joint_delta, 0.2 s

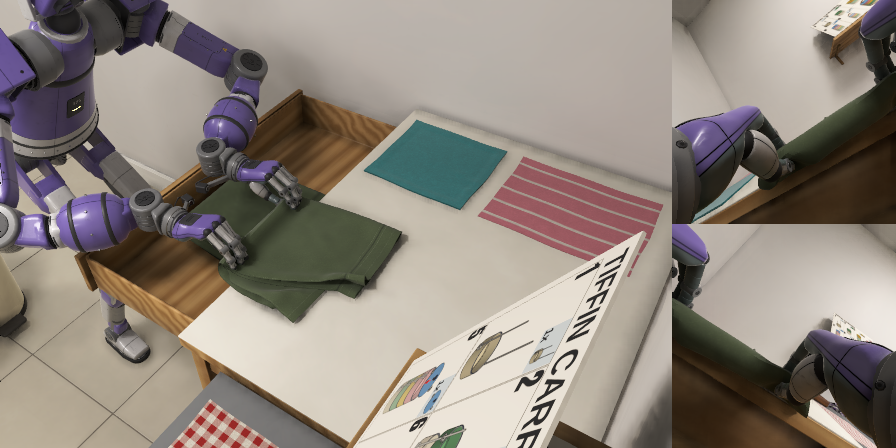R joints 71 37 -57 100 -34 -46 85, 674 -128 843, 77 5 -63, 63 4 78, 3, tips 14 38 124, 17 57 126, 4 56 126, -13 50 123. L joints 91 28 -87 97 -30 -74 98, 663 50 843, 77 5 -63, -63 -4 -78, 3, tips 16 -37 124, 17 -56 126, 5 -54 125, -13 -49 123. Torso joints 327. Base. Camera 1352 -728 1744, -43 59 -68, 82 57 -3

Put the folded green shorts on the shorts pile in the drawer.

R510505500509524495485497t505529486i503479491m501490495r501499499 L506504506508514500489497t503470486i503521491m500510495r500502499 B500500500
